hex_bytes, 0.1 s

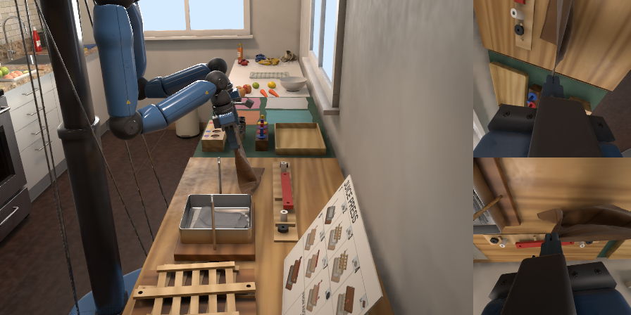R -23 531 1340, 22 98 0, -11 2 99, 1. L -16 528 1586, 29 96 -1, -96 29 4, 2. Base. Camera 709, -1 40 92, 100 3 0

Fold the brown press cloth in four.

88480E83A7EB82B804FF580188082D7D380F7FEFFF800800800
